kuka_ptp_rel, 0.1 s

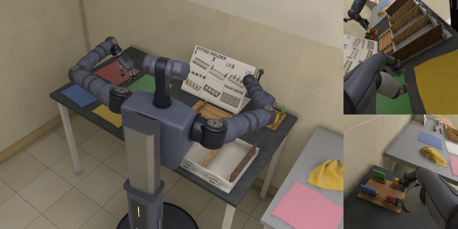R joints 79 31 -84 66 -139 99 -40, 691 -340 114, 37 -7 -93, -17 -99 0, 23, tips 15 28 125, 24 65 125, 6 66 125, -10 40 66, -21 39 60. L joints 74 78 -69 80 123 -93 -87, 449 450 184, 0 0 -100, 2 100 0, 26, tips 15 -27 124, 23 -68 125, 6 -67 125, -10 -40 66, -21 -39 59. Torso joints 680. Base. Camera -894 -510 1336, 68 33 -66, 46 -89 2

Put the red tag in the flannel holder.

R: PTP_REL {A1 -0.54, A2 -0.08, A3 0.63, A4 -0.19, A5 -0.60, A6 -0.05, A7 -0.19}
R: GRIP(22.7)
L: PTP_REL {A1 -0.10, A2 0.04, A3 -0.04, A4 0.07, A5 0.01, A6 0.14, A7 -0.06}
SET_torso({t1 1.0})
